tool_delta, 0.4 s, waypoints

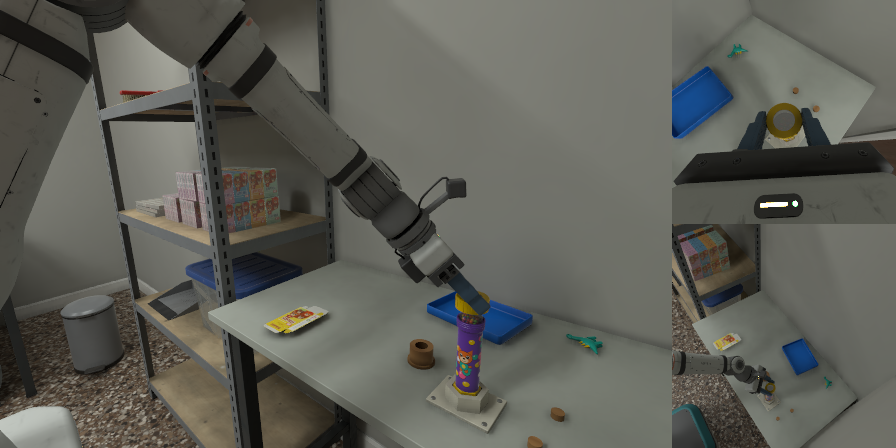R 194 234 483, 67 74 -1, -2 0 -100, 46. Camera 419, -1 23 97, 100 4 0

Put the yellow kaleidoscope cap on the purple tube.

R498499501500500500494
